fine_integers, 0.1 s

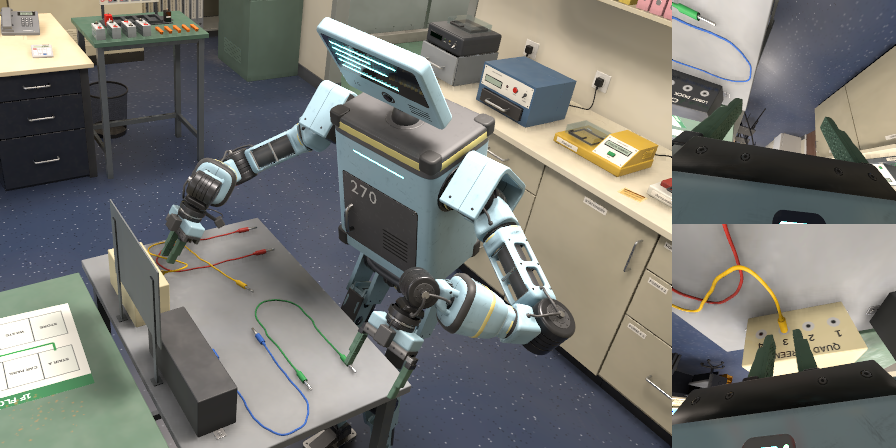R 523 -322 104, 46 -10 -88, 17 99 -3, 26. L 480 352 182, 51 0 -86, 0 100 0, 110. Base. Camera 1315 937 1196, -63 -55 -54, -71 70 11
52348,-32235,10442,2165,26470,-892,2558,48002,35246,18167,-30,26093,-1,11000,0,0,0

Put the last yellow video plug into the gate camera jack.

51047,-31711,10847,310,26620,-442,2559,47998,35229,18173,-31,26091,5,11000,13,-2,1
